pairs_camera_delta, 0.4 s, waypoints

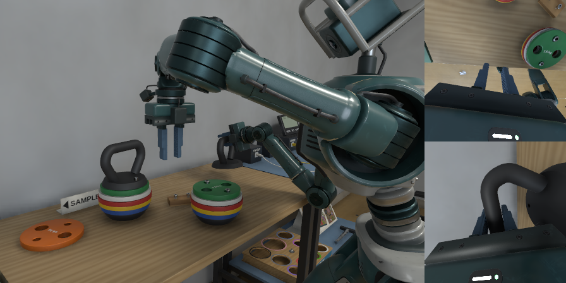R 42 -5 1304, -69 14 71, 24 97 4, 28. L -100 28 745, -3 98 20, 78 -11 62, 28. Base. Camera 412, 3 -98 -20

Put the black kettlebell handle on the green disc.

R: position x=+3 y=-8 z=-4 rotation rx=+0.3 ry=-0.1 rz=+0.1 grip=-28 | L: position x=+1 y=+0 z=-2 rotation rx=+0.2 ry=+0.0 rz=+0.1 | base forward=+0 left=+0 turn_left=+0.0
